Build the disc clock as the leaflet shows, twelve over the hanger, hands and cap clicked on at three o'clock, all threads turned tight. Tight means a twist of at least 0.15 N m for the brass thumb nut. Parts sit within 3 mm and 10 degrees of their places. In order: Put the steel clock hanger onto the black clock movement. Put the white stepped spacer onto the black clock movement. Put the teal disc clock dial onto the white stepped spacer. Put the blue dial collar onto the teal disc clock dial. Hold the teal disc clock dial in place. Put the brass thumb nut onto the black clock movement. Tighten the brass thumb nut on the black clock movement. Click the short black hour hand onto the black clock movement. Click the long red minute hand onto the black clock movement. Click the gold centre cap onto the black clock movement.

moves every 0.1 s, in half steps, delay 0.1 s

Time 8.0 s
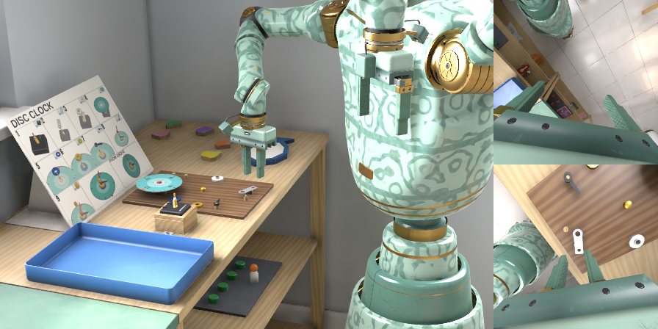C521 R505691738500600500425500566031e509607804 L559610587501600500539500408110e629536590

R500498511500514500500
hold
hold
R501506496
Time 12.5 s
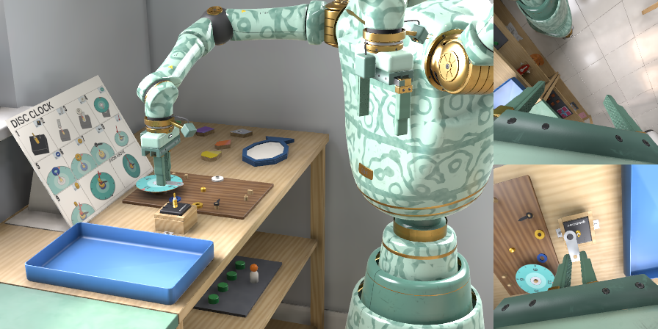C521 R452681701501600500465500406017e484599761 L559610587501600500539500408110e629536590

R488514489
R491522492
R494528495
R499532499
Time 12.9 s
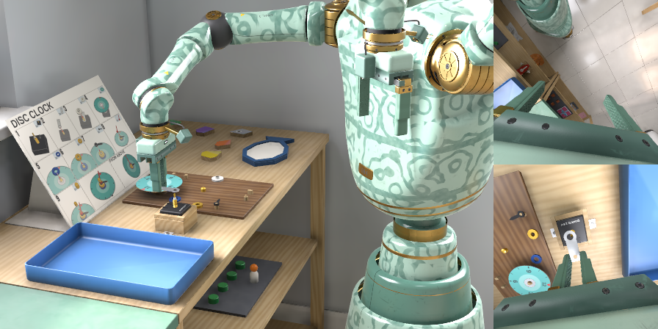C521 R449684699501600500465500406017e484601757 L559610587501600500539500408110e629536590

R500534500
R500530500
R501528501
R500520500
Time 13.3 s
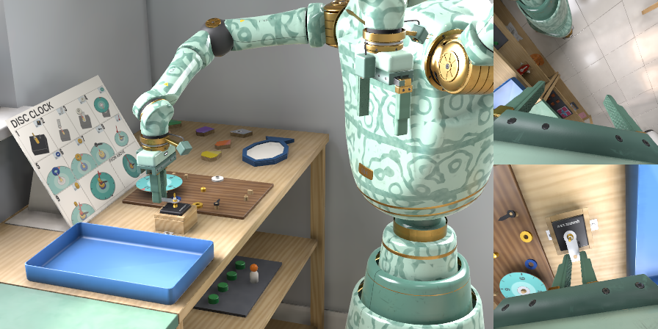C521 R449691699501600500465500406017e484605755 L559610587501600500539500408110e629536590

R500514500
R500506500
hold
hold
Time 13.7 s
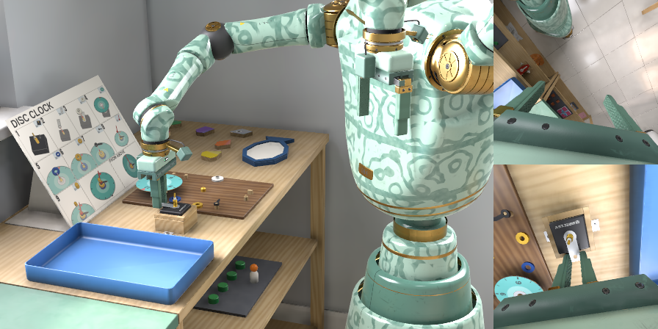C521 R449694699501600500465500406017e484607755 L559610587501600500539500408110e629536590

R501500501500500500510
hold
hold
R500498500
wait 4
R500474500
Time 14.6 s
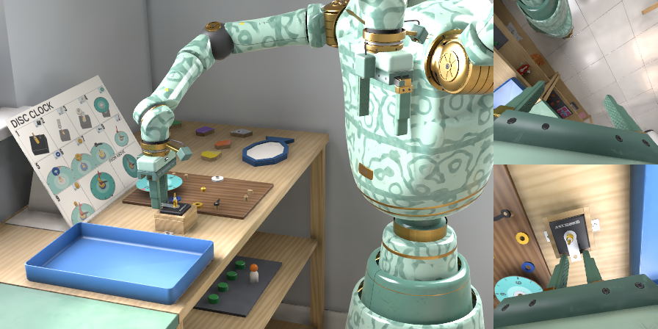C521 R449694699501600500465500406027e484607755 L559610587501600500539500408110e629536590

R503448503
R508434512500508500500
R515442528500518500518
R526464554500534500500
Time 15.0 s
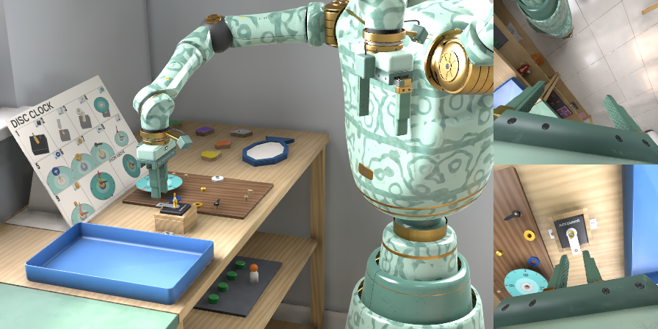C521 R450685700501600500463500407027e484602758 L559610587501600500539500408110e629536590

R539488579501552499500
R552500603501568499500
R560500618500578500500
R565500627499584499500
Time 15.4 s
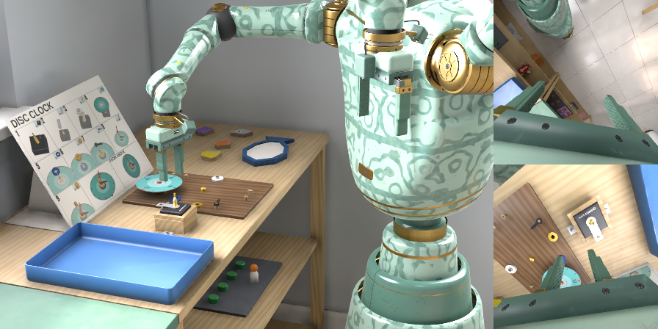C521 R456681712500600500439500420045e488599775 L559610587501600500539500408110e629536590

R566502632499588499500
R565502630501586499500
R563504623501582499500
R554516607501570499500
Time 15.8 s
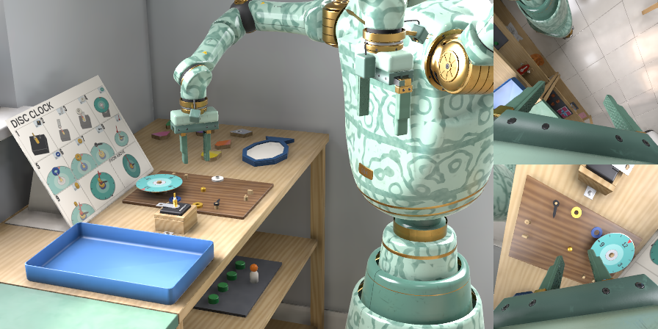C521 R469681738500600499405499469045e505600800 L559610587501600500539500408110e629536590

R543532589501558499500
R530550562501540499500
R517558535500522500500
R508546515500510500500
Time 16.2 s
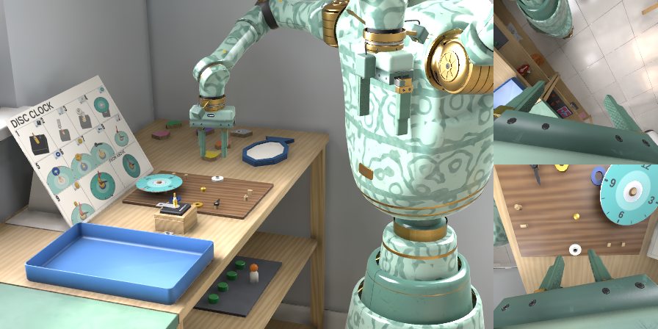C521 R480687759500600500402500518045e519601812 L559610587501600500539500408110e629536590

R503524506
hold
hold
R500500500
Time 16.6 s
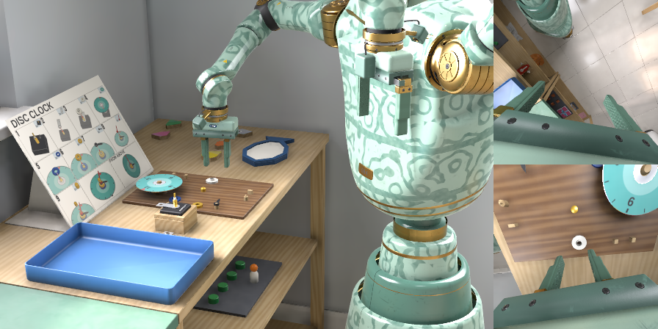C521 R481693761500600500403500523045e519602812 L559610587501600500539500408110e629536590

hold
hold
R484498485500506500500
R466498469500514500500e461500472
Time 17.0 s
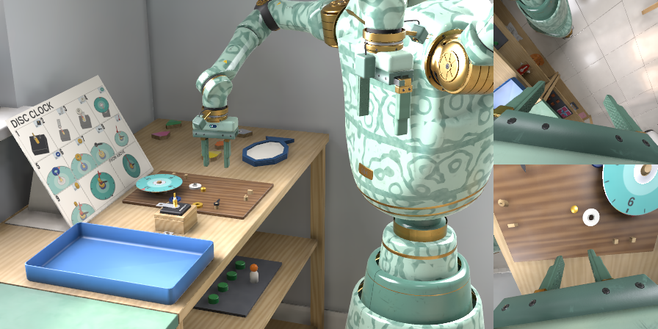C521 R481693761500600500403500522045e519602812 L559610587501600500539500408110e629536590

R453500457500520500500e447500460
R449498455500522500500
R460500463500516500500
R475502477500510500500
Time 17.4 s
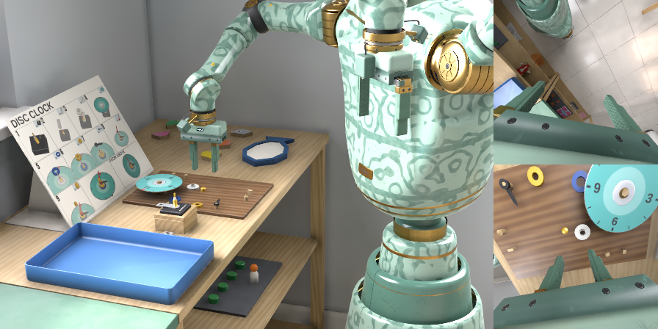C521 R472693754500600500406500534045e509602805 L559610587501600500539500408110e629536590

R490502491
R497500497499502501500
hold
R501498501
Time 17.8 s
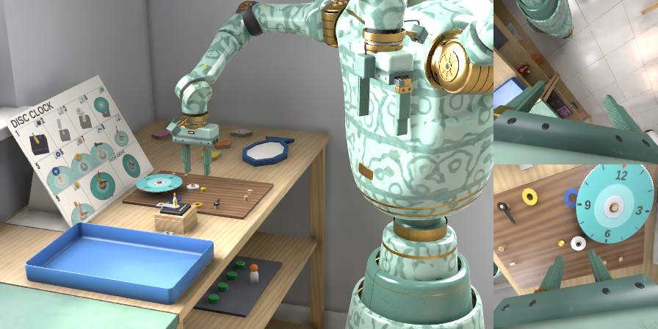C521 R469694750500600500408500539045e506603801 L559610587501600500539500408110e629536590

hold
hold
R499500499500520500500
R494500497500542500500
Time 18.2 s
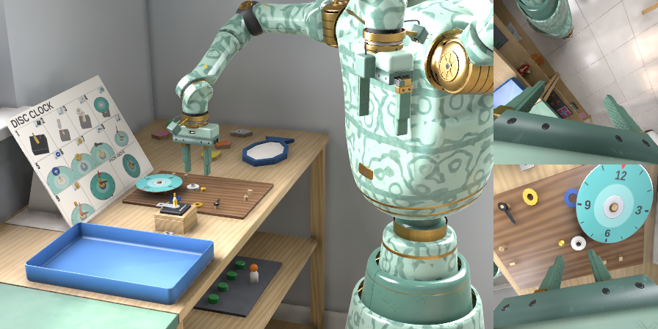C521 R469694750500600500408500540045e506603802 L559610587501600500539500408110e629536590

R493498496500564500500
R493498493500578500500
R493500493499588499500
R490500493499588499500
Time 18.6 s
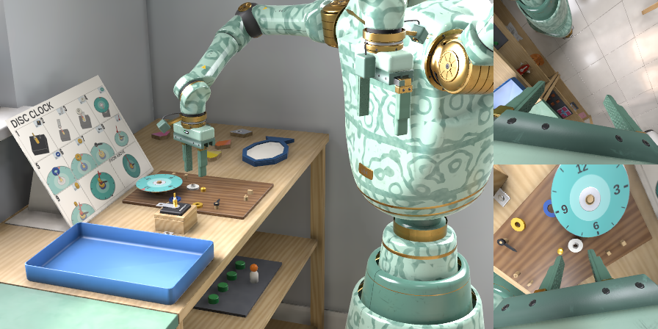C521 R467694749500600500437500578045e506604801 L559610587501600500539500408110e629536590

R490508493500578500500
R494516495500562500500e490506488
R497524497500538500500
R499528499499516501500
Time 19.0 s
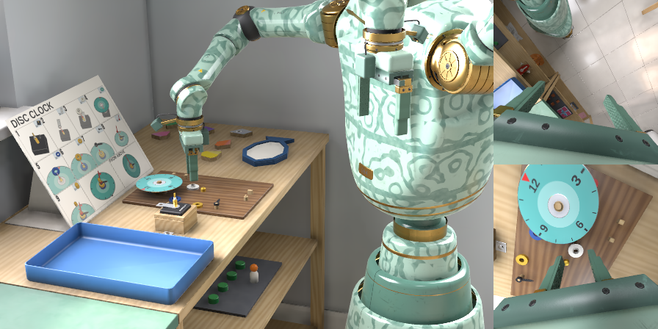C521 R466696748500600500484500599045e504606799 L559610587501600500539500408110e629536590

R500530500
R500526500
R500518500500500500500
R501510501500500500460
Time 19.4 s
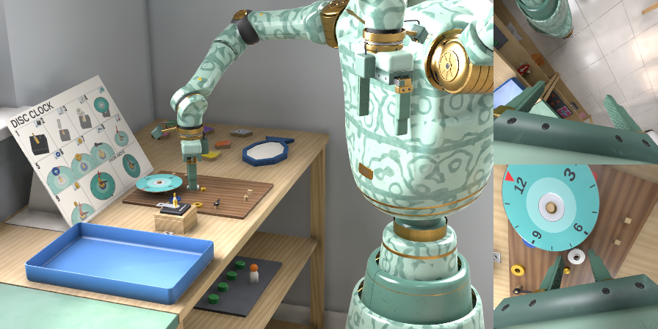C521 R465702748500600500488500599045e503608797 L559610587501600500539500408110e629536590

R500502500500500500460
R500498500500500500460
R500498500500500500490
R500500500500500500490
R501500499500500500490
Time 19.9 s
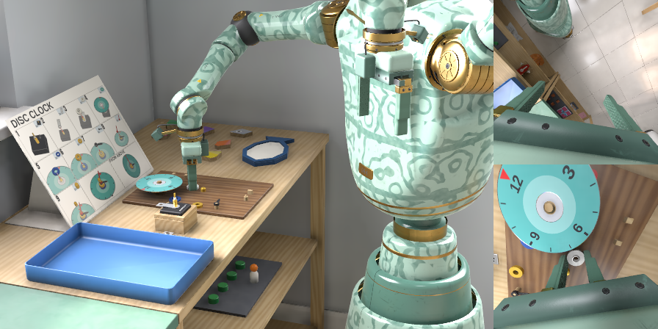C521 R465703748500600500488500599030e503609797 L559610587501600500539500408110e629536590

hold
R501498501
hold
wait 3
R500470500
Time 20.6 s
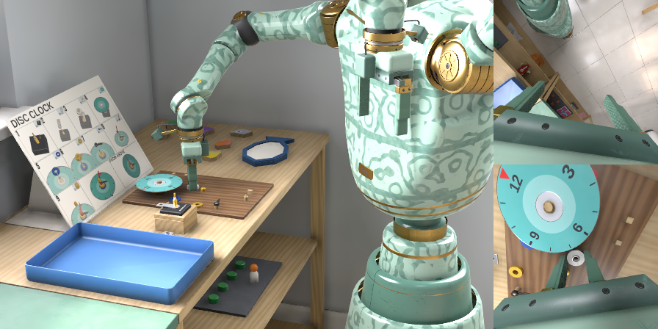C521 R466703748500600500488500599030e503609797 L559610587501600500539500408110e629536590

R501438499
R500408492500502500500
R499396477500506500500
R495400449501516499500
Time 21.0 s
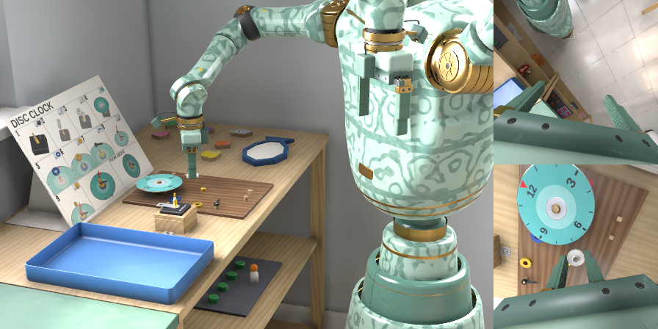C521 R465692748499600500488500599030e505605800 L559610587501600500539500408110e629536590

R492420420501526499500
R488452392501534499500e442490427
R488482375499538499500e435498408
R487496366499540499500
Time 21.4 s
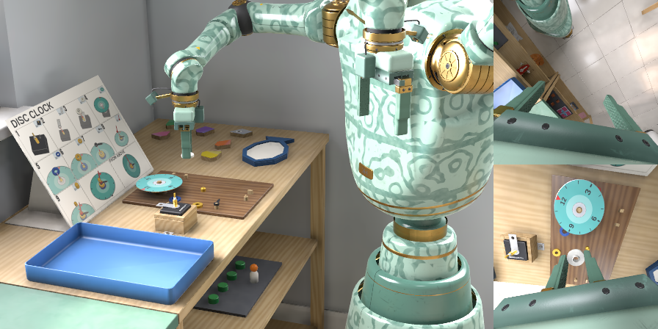C521 R464676736500600500502500600030e498601793 L559610587501600500539500408110e629536590

R487498369499540501500
R488498380499538501500
R490500399499532501500
R493500431497522500500
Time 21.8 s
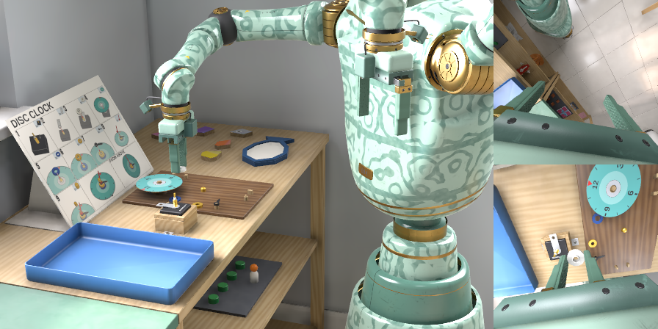C521 R460675706500600501533499594030e487603771 L559610587501600500539500408110e629536590

R497500462499512501500
R499500486
R500500497500502500500
hold
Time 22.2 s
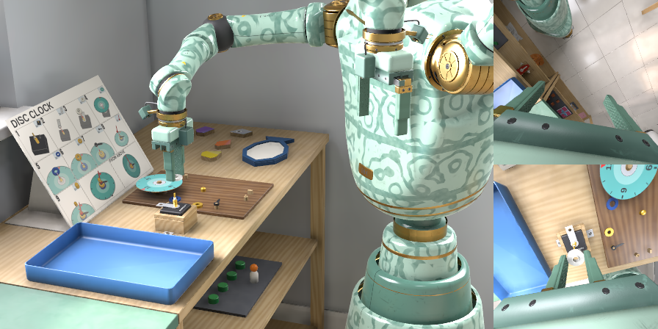C521 R459675696500600500543500590030e485604762 L559610587501600500539500408110e629536590

hold
R497506500
R496514499
R496522499
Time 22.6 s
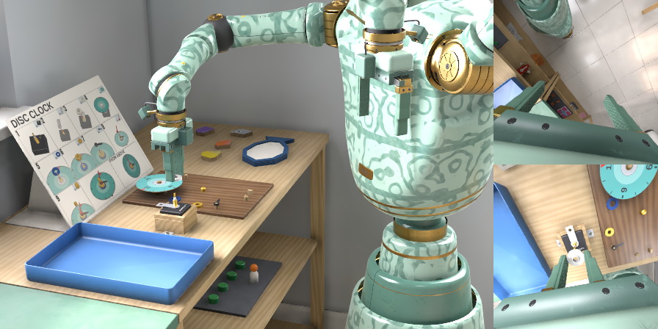C521 R459676696500600500543500590030e485604762 L559610587501600500539500408110e629536590

R496528499
R497532500
R499536501
R499536501
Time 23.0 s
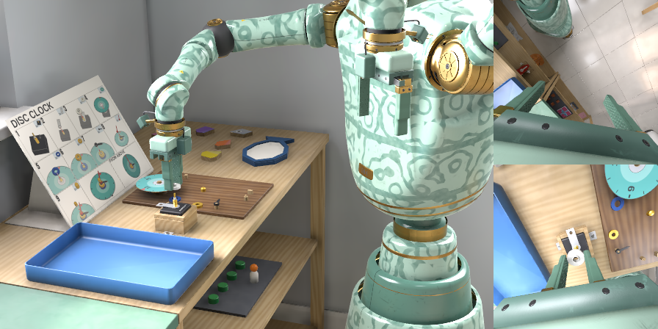C521 R458682696500600500543500590030e485608760 L559610587501600500539500408110e629536590

R500536500
R501532499
R501526501
R501520501
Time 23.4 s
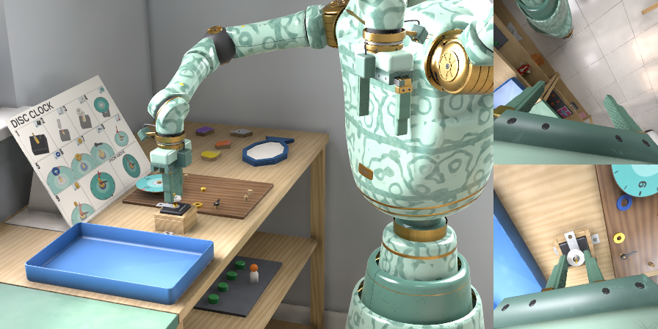C521 R458689696500600500543500590031e485612759 L559610587501600500539500408110e629536590

R499514501
R499508501
hold
hold
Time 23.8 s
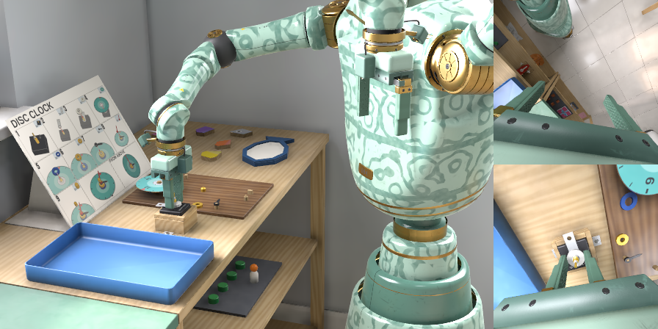C521 R458692696500600500543500590030e485613758 L559610587501600500539500408110e629536590

hold
R500500500500500500510
hold
hold
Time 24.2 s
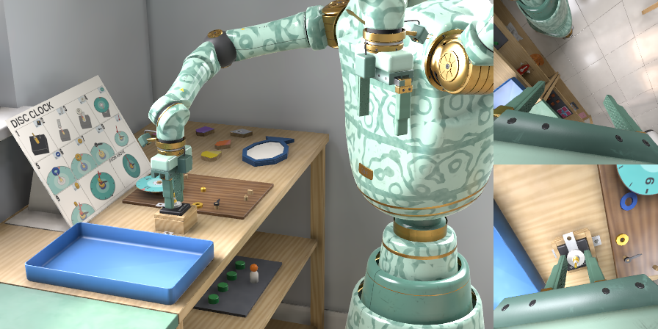C521 R458692696500600500543500590040e485613758 L559610587501600500539500408110e629536590

R501498501
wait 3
R500474500
R500450503497500500500
R502440518486500492500
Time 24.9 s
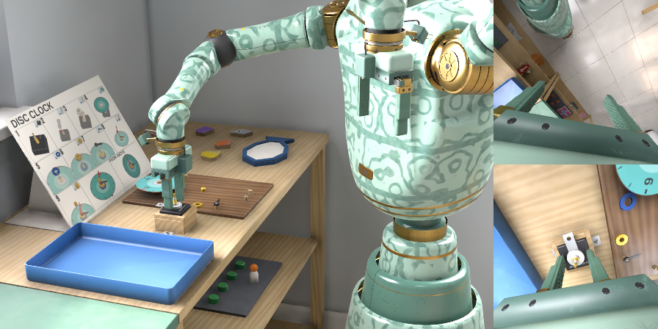C521 R458690696500600500543500590040e485612759 L559610587501600500539500408110e629536590

R504450537472498486518
R503470565455496481500
R501486588441496481500
R498492609432494492500
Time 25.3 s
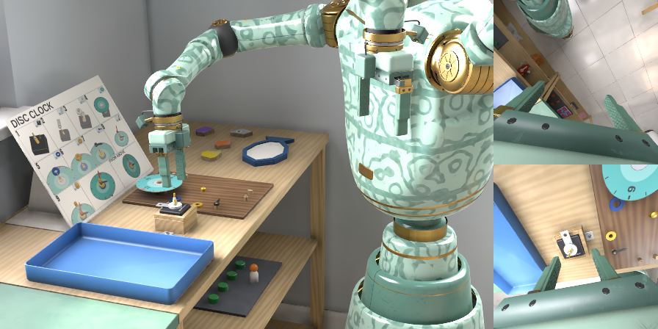C521 R458681700506599487543509590058e489610774 L559610587501600500539500408110e629536590

R494492622428494507500
R489492631429498524500
R484490632435506535500
R481494618442516542500
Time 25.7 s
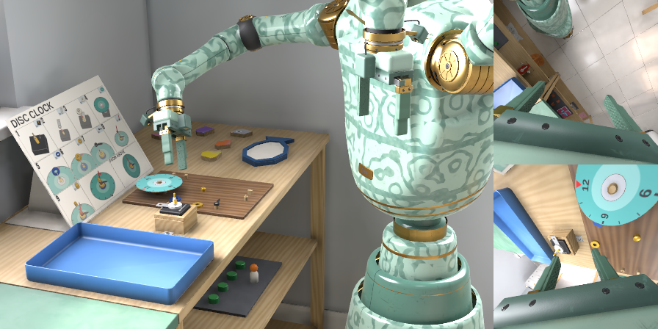C521 R458679723510582443539549578058e508612802 L559610587501600500539500408110e629536590

R482500603449524543500
R481516591456530541500
R480540584463530540500
R483556571472528537500
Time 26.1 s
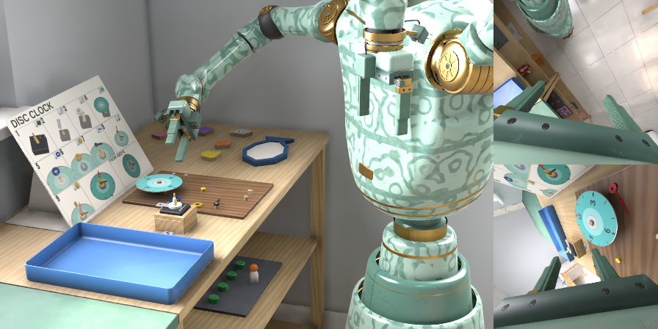C521 R454679748478549416525586544058e522608813 L559610587501600500539500408110e629536590

R490554543484518523500
R497538519496510510500e508540494
R502520504500504503500e506522497
R503508503
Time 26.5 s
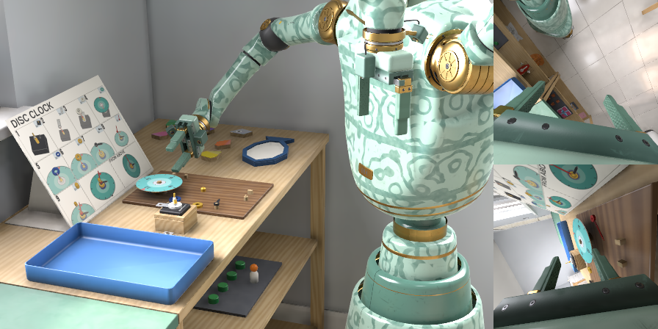C521 R452688757460533414514595529058e523617812 L559610587501600500539500408110e629536590

hold
hold
R497502494
R491504489
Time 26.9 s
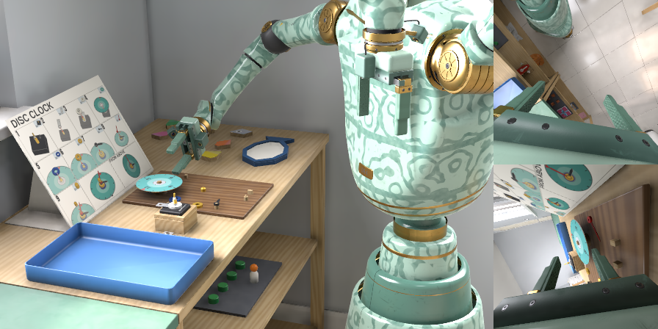C521 R452689758459533415514595529058e523618812 L559610587501600500539500408110e629536590

R488506481
R488508475
R488508475
R491508478
